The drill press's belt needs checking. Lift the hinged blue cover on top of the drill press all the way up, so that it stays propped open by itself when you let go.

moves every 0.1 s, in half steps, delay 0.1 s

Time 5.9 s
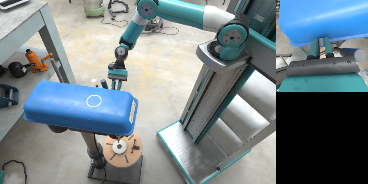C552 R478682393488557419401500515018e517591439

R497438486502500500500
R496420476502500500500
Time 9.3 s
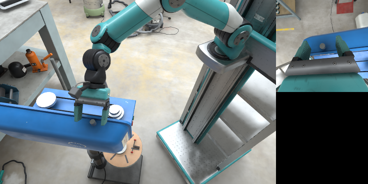C552 R468629322490571430401500514090e528554387

R508424555500500500504
R511424563
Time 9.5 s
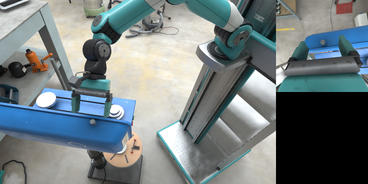C552 R468621327490571430401500515094e530549391

R510432559500500500500
R507448548
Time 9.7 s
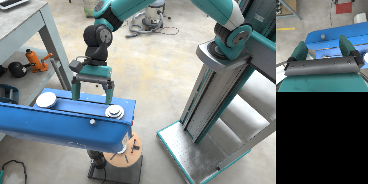C552 R469614334490571430401500515094e533544395

R505468532
R504484516
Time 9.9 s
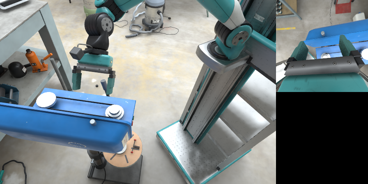C552 R470610337490571430401500515094e535541398

hold
hold
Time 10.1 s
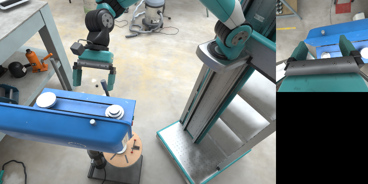C552 R470609338490571430401500515094e535541398

hold
hold
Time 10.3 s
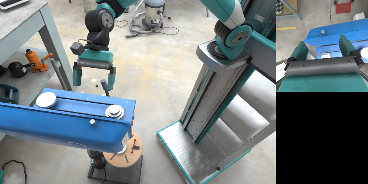C552 R470609338490571430401500515094e535541398

hold
hold
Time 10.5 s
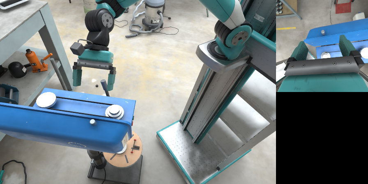C552 R470609338490571430401500515094e535541398

hold
hold
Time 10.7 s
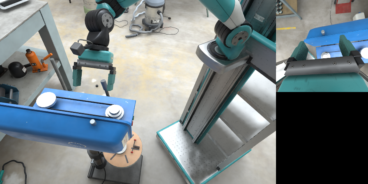C552 R470609338490571430401500515094e535541398

hold
